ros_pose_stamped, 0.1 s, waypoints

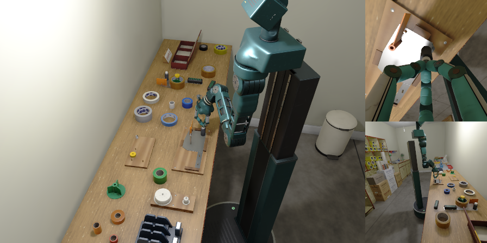R 128 -324 102, 0 0 -100, -90 44 0, 1, tips 0 -9 152, 8 4 153, -7 4 153. Base. Camera 620 936 1290, -21 -72 -66, -96 27 1
pose: {position: {x: 0.1280, y: -0.3238, z: 0.1018}, orientation: {x: -0.529, y: 0.849, z: -0.001, w: 0.001}}
gripper: {position: 0.0014}
thumb: {thumb_x: 0.0000, thumb_y: -0.0095, thumb_z: 0.1525}
index: {index_x: 0.0077, index_y: 0.0045, index_z: 0.1532}
middle: {middle_x: -0.0075, middle_y: 0.0043, middle_z: 0.1529}
base: {forward: 0.0000, left: 0.0000, turn_left: 0.000}

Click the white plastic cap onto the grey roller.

pose: {position: {x: 0.1280, y: -0.3238, z: 0.0998}, orientation: {x: -0.528, y: 0.849, z: 0.003, w: 0.001}}
gripper: {position: 0.0003}
thumb: {thumb_x: 0.0000, thumb_y: -0.0045, thumb_z: 0.1525}
index: {index_x: 0.0037, index_y: 0.0020, index_z: 0.1529}
middle: {middle_x: -0.0040, middle_y: 0.0026, middle_z: 0.1528}
base: {forward: -0.0003, left: 0.0000, turn_left: 0.000}
